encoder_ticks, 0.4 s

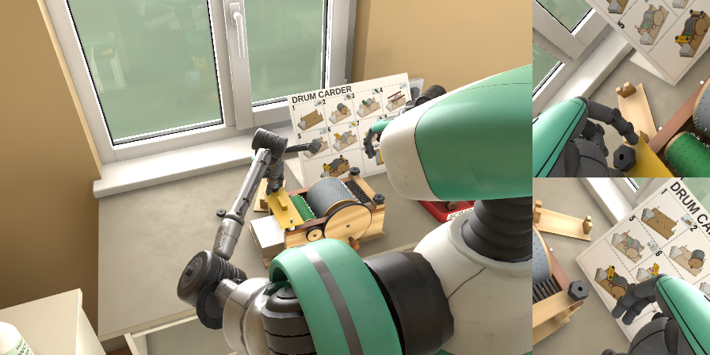R joints 74 53 -68 87 75 -59 6, 597 -236 1013, -1 0 -100, 90 44 -1, 36, tips 15 22 125, 24 72 125, 6 73 125, -10 40 66, -21 39 60. L joints 56 20 -45 85 33 -79 26, 606 72 991, -1 2 -100, -97 25 1, 6, tips -3 -32 124, 31 -61 125, 7 -44 69, -10 -42 62, -21 -40 56. Torso joints 320. Base. Camera -215 331 1655, 77 -22 -59, -31 -95 -5
2885,2651,1272,3033,2900,1377,2115,36,15,22,125,24,72,125,6,73,125,-10,40,66,-21,39,60,2683,2279,1536,3010,2418,1153,2340,6,-3,-32,124,31,-61,125,7,-44,69,-10,-42,62,-21,-40,56,320,0,0,2048

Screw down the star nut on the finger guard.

2885,2650,1272,3032,2900,1377,2114,36,15,22,125,24,72,125,7,73,125,-10,40,66,-21,39,60,2683,2279,1536,3010,2419,1153,2340,17,14,-25,124,15,-67,125,7,-44,68,-10,-42,62,-21,-40,56,320,0,0,2048
